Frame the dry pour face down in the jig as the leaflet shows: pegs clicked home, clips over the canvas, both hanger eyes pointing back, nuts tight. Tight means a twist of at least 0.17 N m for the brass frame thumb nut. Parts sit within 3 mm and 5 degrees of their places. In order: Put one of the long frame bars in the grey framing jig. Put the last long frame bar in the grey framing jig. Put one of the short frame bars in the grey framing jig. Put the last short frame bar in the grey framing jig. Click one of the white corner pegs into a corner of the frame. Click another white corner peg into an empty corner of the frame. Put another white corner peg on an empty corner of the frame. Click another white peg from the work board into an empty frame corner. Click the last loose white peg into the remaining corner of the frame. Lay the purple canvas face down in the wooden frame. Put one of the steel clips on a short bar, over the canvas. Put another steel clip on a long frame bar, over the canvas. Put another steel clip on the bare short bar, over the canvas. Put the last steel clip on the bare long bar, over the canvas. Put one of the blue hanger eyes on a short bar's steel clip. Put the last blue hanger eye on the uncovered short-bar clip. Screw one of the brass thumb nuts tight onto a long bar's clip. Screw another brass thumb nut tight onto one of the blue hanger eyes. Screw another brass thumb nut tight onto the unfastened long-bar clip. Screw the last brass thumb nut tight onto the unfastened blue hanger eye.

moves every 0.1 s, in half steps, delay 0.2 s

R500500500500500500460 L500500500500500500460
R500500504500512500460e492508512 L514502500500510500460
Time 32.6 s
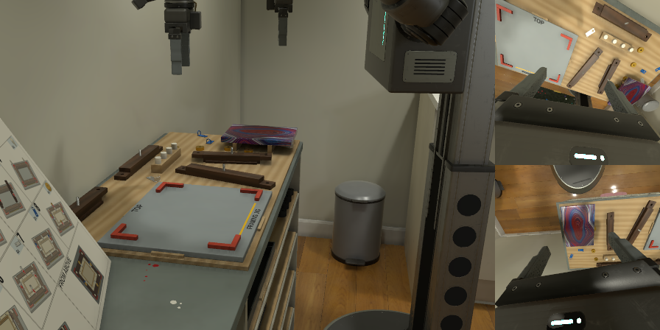C518 R523542636500600500495500400110e552437684 L462548555500600500505500600110e517468524

R498502508500528500460e482516524 L534508500500524500460
R496506516500552502500 L564516500500546500460
R496508522498574504460 L592524499500566500500
R496508526498586504470 L612530497500578500500
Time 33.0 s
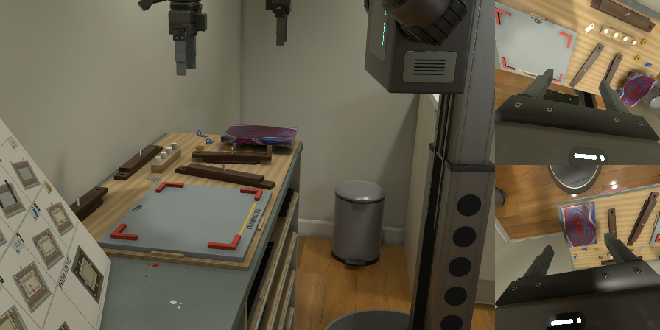C518 R523543638500600500476500403082e549439688 L469550555500600500522500598073e519467519

R496506524498590502500 L616530497500582500500e534488440
R494508526498590502500e484518534 L616530499502584498500e530490450
R492510528496592502500 L616530501502584498500e526494458
R490510528496592502500 L606528501500576498500e520498468
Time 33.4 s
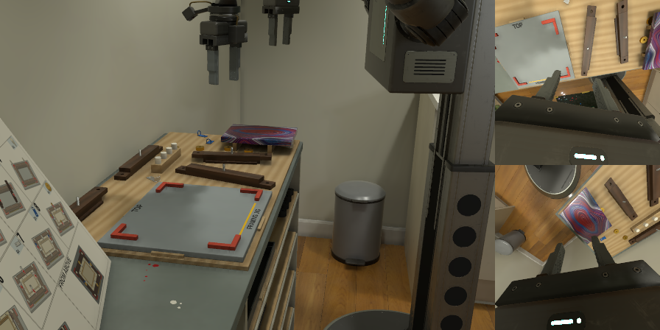C518 R522544642498600499429498430052e548441692 L489555555499600500566501576062e524466509

R492508528496592502500 L592524501500566500500e514500478
R494508526496590502500 L570518499500550498500e508500486
R494508526496592502500 L548512498500534498500
R492508528496592502500 L524506500500518498500
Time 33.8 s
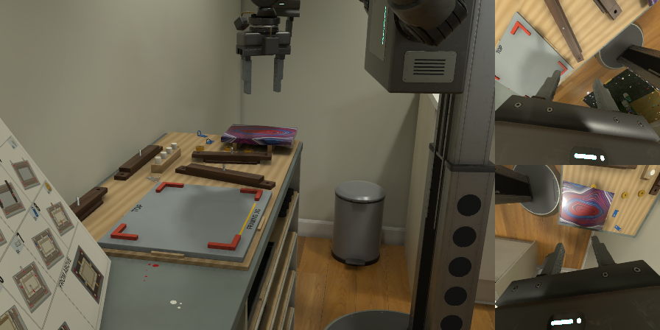C518 R520546648496600498401495487052e547444699 L509561555499600500594501534062e529465502

R490508528494590502500
R492510528492590502500e504508524
R494510528492592502500e502508524
R494508526494590502500e492522534 L502500500
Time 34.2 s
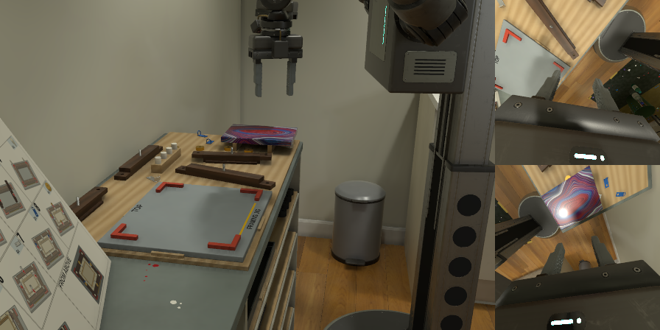C518 R518548653493600498413495550052e546446704 L514562555500600500597500522062e529465501

R494508526494590502500
R492508526492592502500
R492508526490590502500
R492508526490590502500e506508524 L500500500
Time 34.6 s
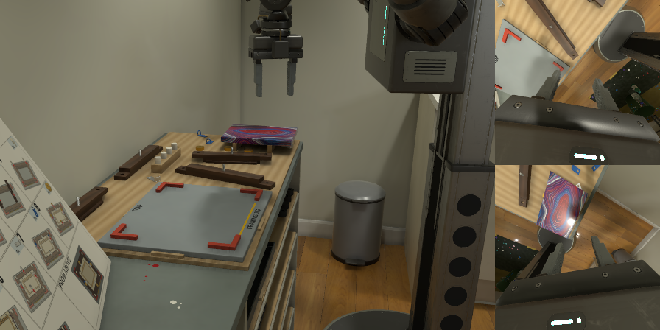C518 R517550659491600498461498592052e545450710 L514562555500600500597500523062e529465501

R494508528490590500500e508506520
R494508526490590500500
R492508526488592500500e498526534
R492508528488592500500e496532538
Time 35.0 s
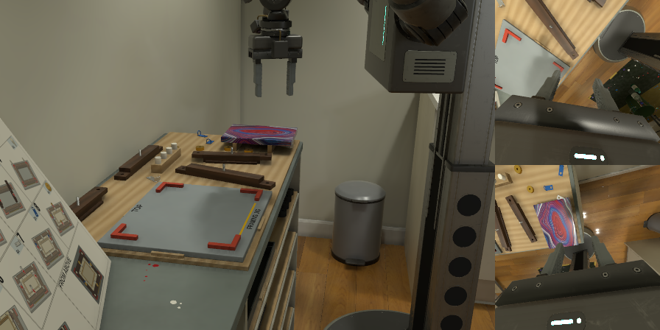C518 R515551664489599497524505597052e546452715 L514562555500600500597500523062e529465501

R494510528488590500500e502524532
R494508528488590502500e506514524
R494508526488590500500e508512522
R494508524486590500500e504518526
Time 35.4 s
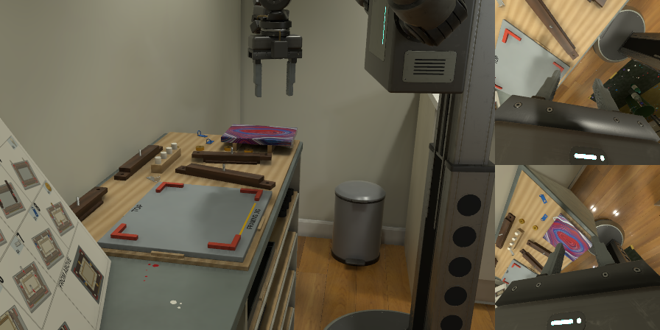C518 R513553670486599496582513555052e547457724 L514562555500600500597500523062e529465501

R492508524486590500500e500532534
R492508528486590500500e502530532
R492510528486590500500e508520526
R492508528484590500500e510514522
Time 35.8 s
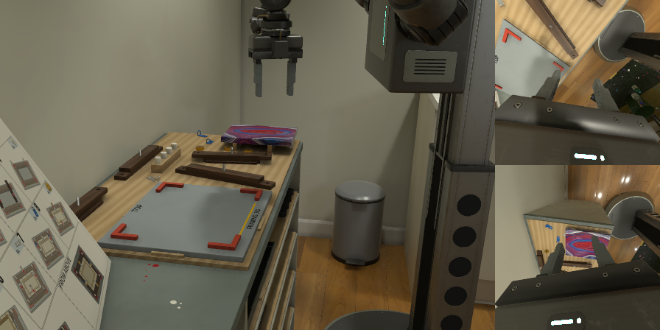C518 R512555676484599496599516494052e547462730 L514562555500600500597500523062e529465501

R494508524484590500500e510514524
R494508526484590500500e512514522
R494508526482590500500e510526528
R492506526482584500500e508532532
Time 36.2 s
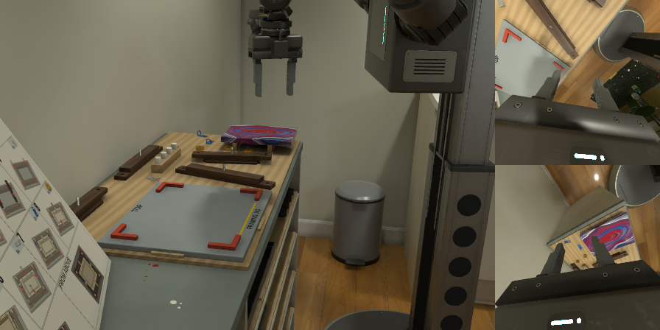C518 R510557681482598496575511434052e549465734 L514562555500600500597500523062e529465501

R494508524484574500500
R496506518488556498500
R498504510492538498500
R498500504496520500500
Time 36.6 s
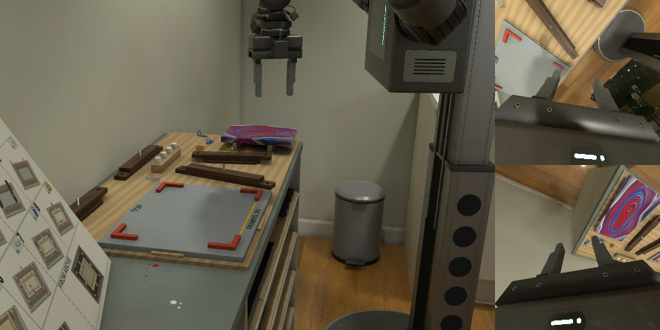C518 R509558686480598495531501405052e551471740 L514562555500600500597500523062e529465501

R500500500
R500500500
hold
hold
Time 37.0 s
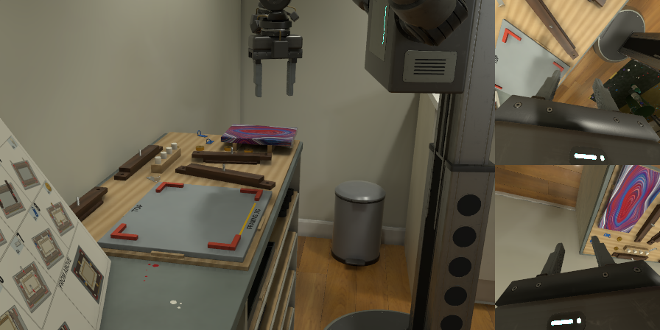C518 R508558686480598495523500403052e551471741 L514562555500600500597500523062e529465501

hold
B500500503
B500500508
B500500515
B500500520
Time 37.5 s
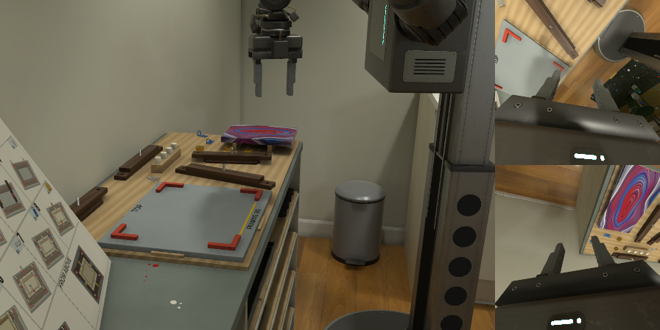C518 R508559686480598495523500403052e551471740 L514562555500600500597500523062e529465501

B500500525
L500500498 B500500531
R500500498 B500500536
L502500498 B500500541
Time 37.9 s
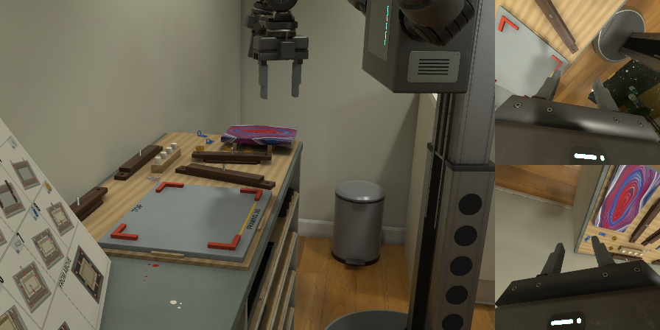C518 R504559680480598494529500404052e544471736 L517562549500600500596500528062e536465496

B500500545
R500498498 B500500549
B500500554
B500500559
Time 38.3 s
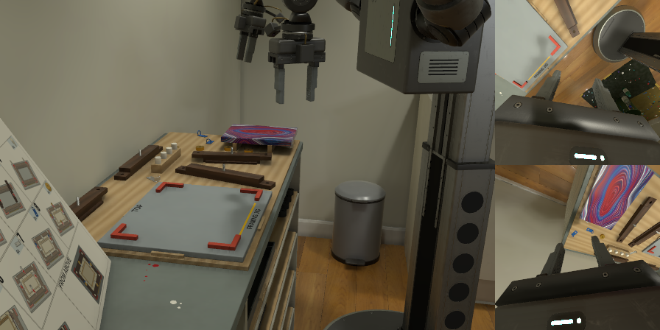C518 R495559663481598491542500409052e524471723 L527562535500600500591500542062e555465485

R500500498 L500500498 B500500563
B500500567
L502500498 B500500570
B500500572
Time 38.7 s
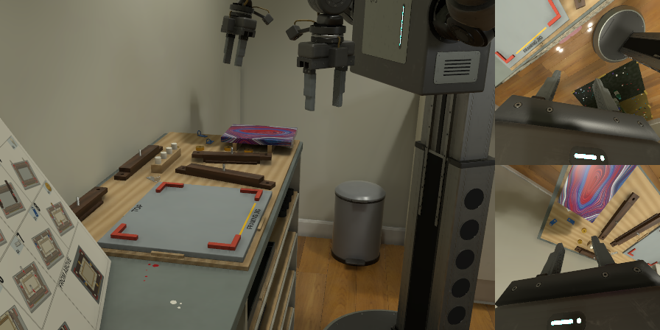C518 R487559640483598487558500419052e504471703 L542562520500600500582500558062e580465475

B500500575
B500500577
B500500579
B500500582
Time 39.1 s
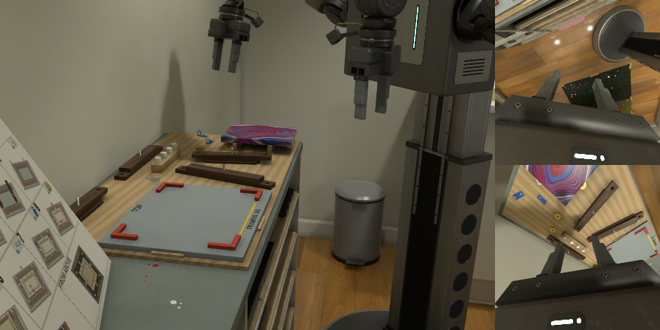C518 R483559614486598485573500432052e489471682 L561562507500600500569500573062e603465471

B500500583
B500500585
B500500585
B500500586
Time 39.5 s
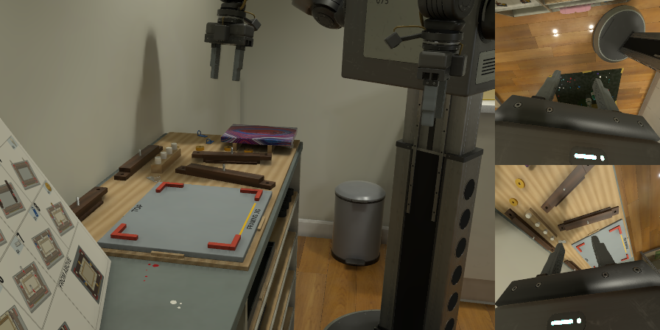C518 R487559576491598481589500454052e473471640 L591562496500600500546500589062e646465473

B500500586
B500500583
B500500583
B500500583
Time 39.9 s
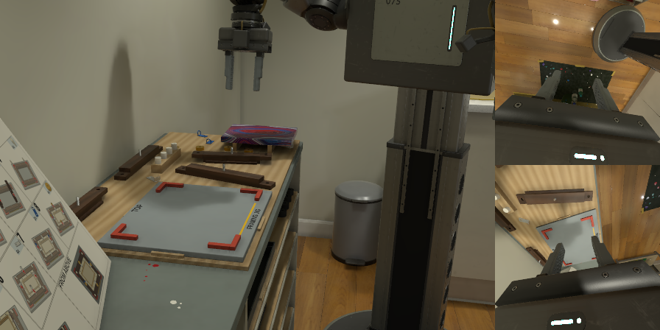C518 R498559548495598480597500476052e469471611 L618562493500600500524500597062e672465482

B500500581
B500500579
B500500578
B500500575
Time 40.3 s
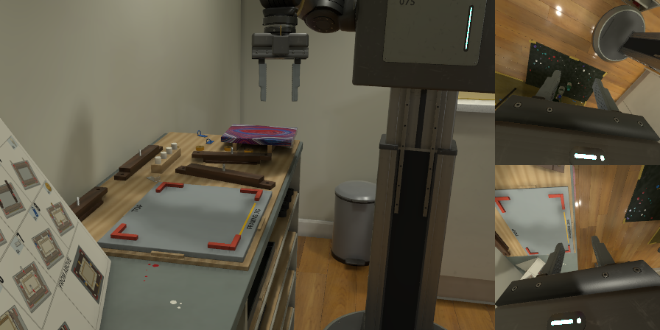C518 R520559517501598479600500504052e476471565 L650562498500600500496500600062e709465506

B500500572
B500500568
B500500565
B500500560
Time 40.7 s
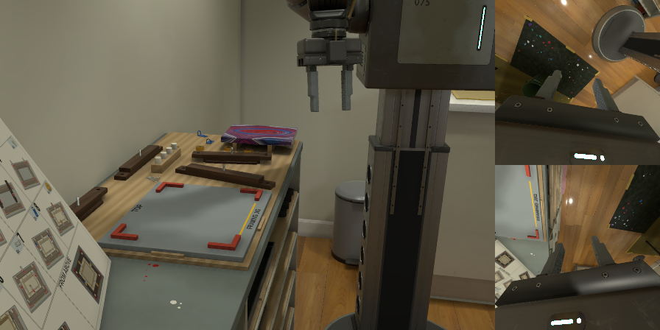C518 R540559500505598480597500524052e485471542 L671562507500600500476500597062e725465523

B500500557
B500500553
B500500548
B500500544
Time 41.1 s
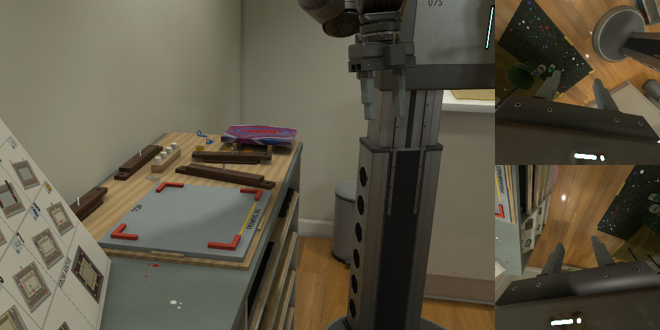C518 R564559486509598481590500544052e504471514 L691562521500600500457500590062e741465550

R498500502 L498500500 B500500538
B500500533
B500500528
B500500523
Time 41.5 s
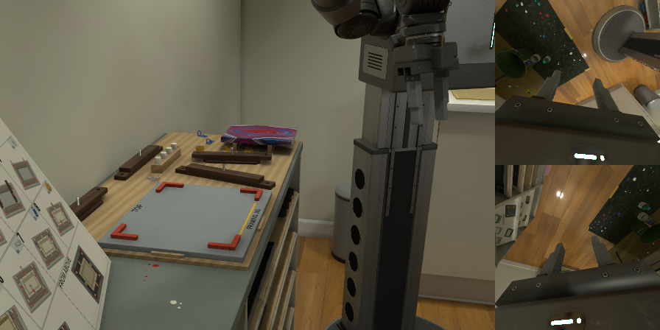C518 R580559481512598483584500555052e516471501 L702562531500600500446500584062e748465565

B500500518
R498500500 L498500498 B500500512
B500500506
B502500499
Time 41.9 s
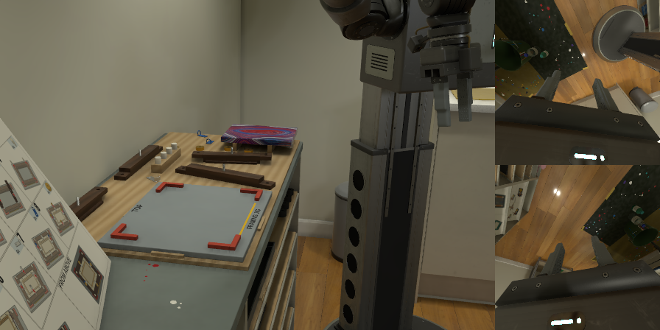C518 R588559479513598483580500560052e521471497 L706562536500600500441500580062e750465571

B508500491
B517500480
R500502496 B526499469
B534499460
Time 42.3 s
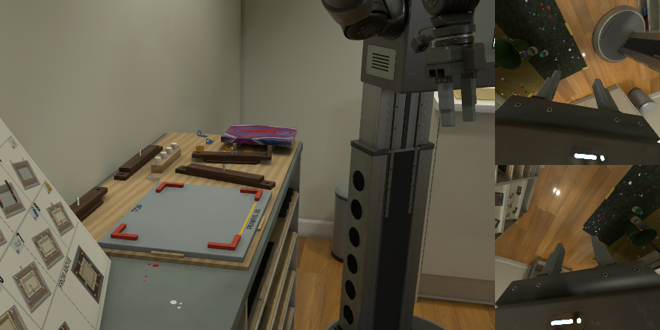C518 R588558478513598483581500559052e521471495 L706562534500600500441500581062e750465566

R498504492 B542498453
R496502496500502500500 L498500496 B549498445
B555497438
B560496433
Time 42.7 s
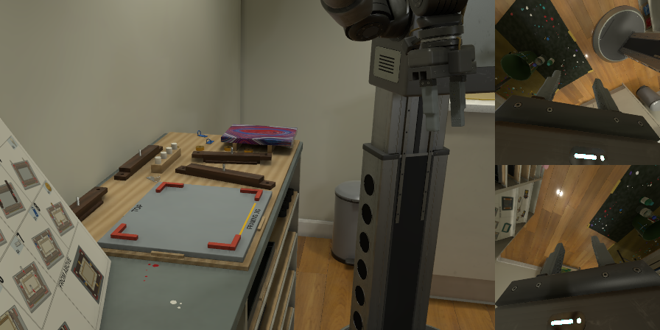C518 R576558467510598482588500548052e510471493 L701562507500600500452500588062e748465530

L496500496 B564496428
B567495426
B568495424
R496500502 B569495423
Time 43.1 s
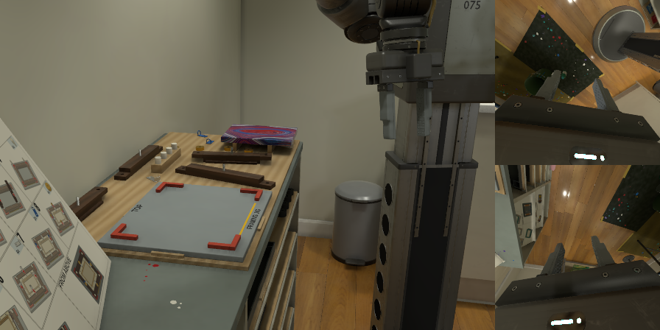C518 R554558452506598480596500528052e495471492 L685562465500600500472500596062e734465476

B568495425
B566495426
B563495429
B560496434
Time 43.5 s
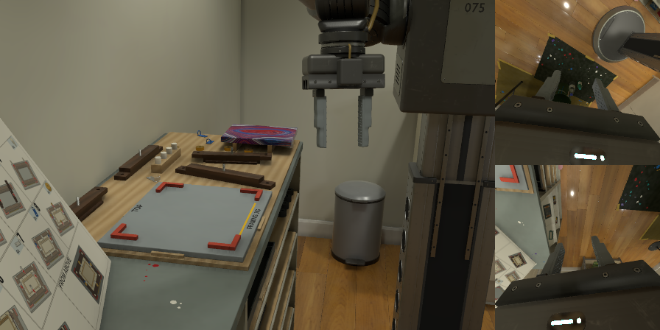C518 R529559443502598479600500507052e482471494 L660562428500600500492500600062e715465435

B554497442
B549497446
B540497454
R504498504 B533498464
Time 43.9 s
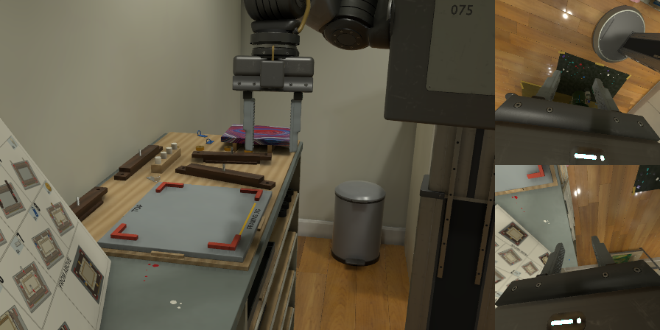C518 R503559439497598479599500487052e468471498 L628562397500600500513500599062e684465393

L504496506 B525499474
L506498504 B516499483
R506496500 L508500502 B507499491
B502499494
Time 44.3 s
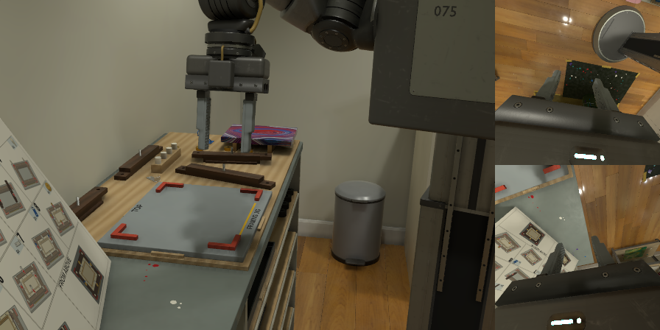C518 R488559439495598480597500475052e461471502 L607562383500600500525500597062e662465372

L506498504 B501499488
B502499477
L494500500 B504499468
B506499461
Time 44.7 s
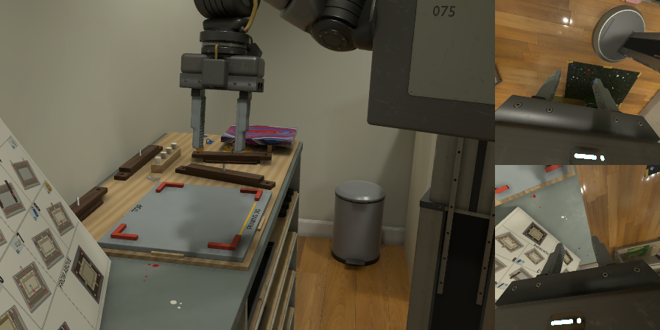C518 R487558440494598480596500473052e460471503 L605562381500600500527500596062e659465369

R496502502 B507499455
B508499448
L502498502 B509499442
B510498437
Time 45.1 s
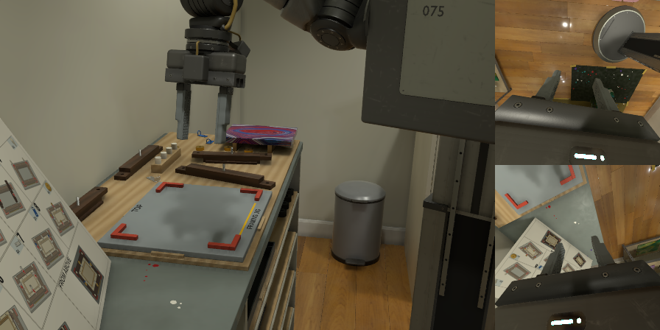C518 R479559452492598481592500462052e460471518 L589562380500600500538500593062e642465362

R498500502 B511498431
B511498429
L498500500 B511498425
B511498423
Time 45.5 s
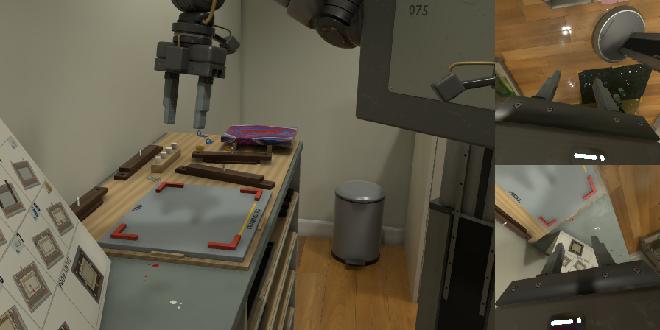C518 R469558478488598483581500442052e467471551 L560562383500600500558500582062e602465353

B512498421
B512498421
B511498423
B511498423
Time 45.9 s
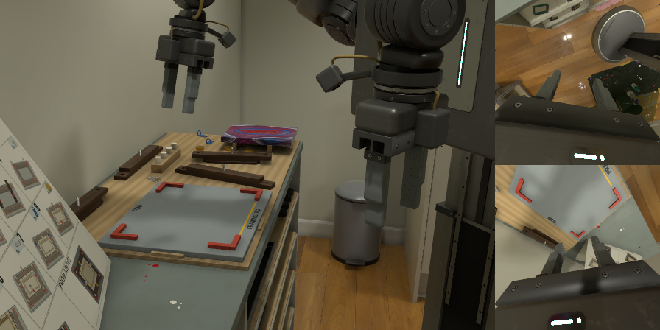C518 R465558504484598486567500426052e476471572 L534562392500600500574500567062e573465353

B511498426
B510498432
B509498435
B508498440
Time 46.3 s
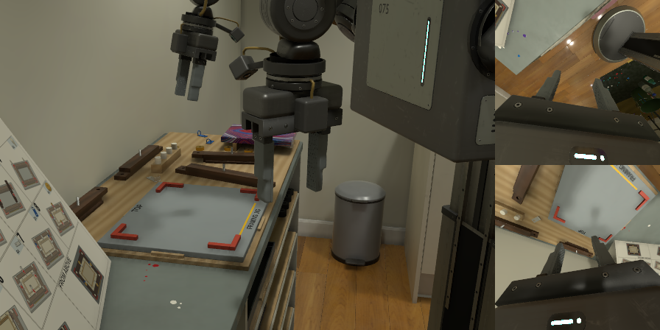C518 R468558536481598490545500411052e499471601 L505562410500600500589500546062e529465363

B507498447
B506498454
R500500498 B505498462
L502500498 B504498470
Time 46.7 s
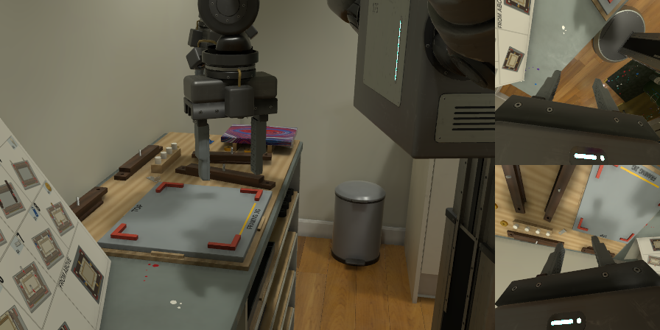C518 R474558555480598493531500405052e512471612 L490562424500600500595500531062e510465372

B502498478
L502500496 B501498486
R500498496
hold
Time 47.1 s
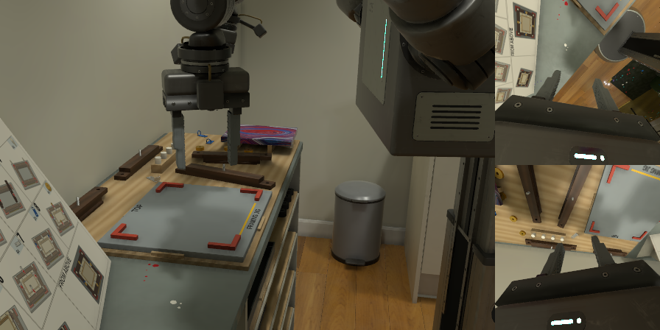C518 R478559565479598495522500402052e522471619 L483562434500600500598500522062e497465380

hold
hold
hold
hold
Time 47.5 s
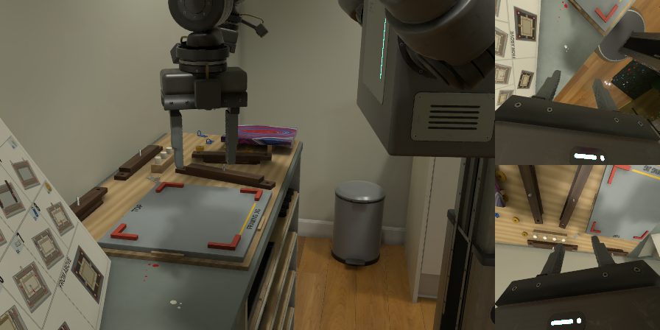C518 R479558565479598495521500402052e522471619 L483562434500600500598500521062e497465380

hold
hold
B500500500
hold
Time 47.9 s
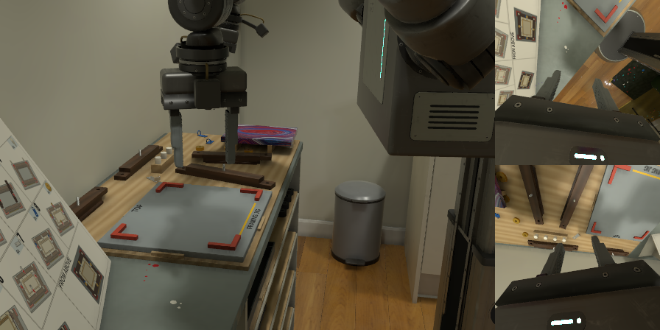C518 R479558566479598495521500402052e523471619 L483562434500600500598500521062e497465380

hold
R502512500504482498500
R504528500508458496500
R506548500512430494500
R506560500514410492500e470532498
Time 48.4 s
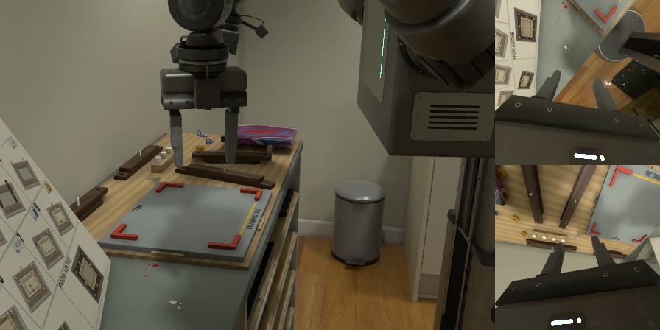C518 R480561565481598496534502406052e521473619 L483562434500600500598500521062e497465380

R508568500512400492500e470534496
R508570500510396492500e468552502
R510568500508396492500e468560504
R510568500506398492500e468552498
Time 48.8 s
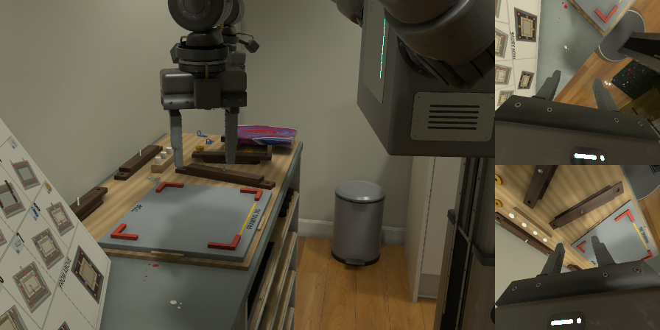C518 R481573566489599495580506440052e516478618 L483562434500600500598500521062e497465380

R508568500504396494500e470542492
R508568500502396494500e470540488
R508566500498396494500e474552492
R510566500496396492500e476560498
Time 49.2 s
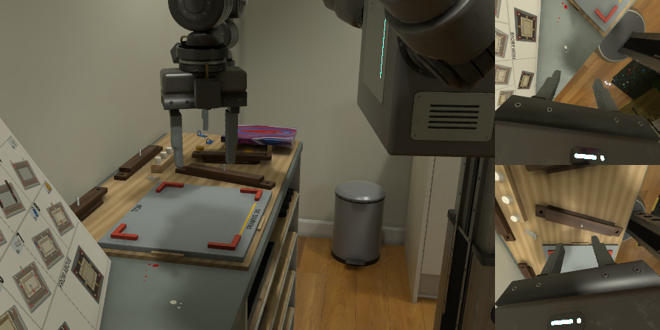C518 R482587566499600494599502510052e510489618 L483562434500600500598500521062e497465380

R510564502494400494500e478554494
R508560502492408494500e478540488
R506546500492430496500
R504528498494456498500
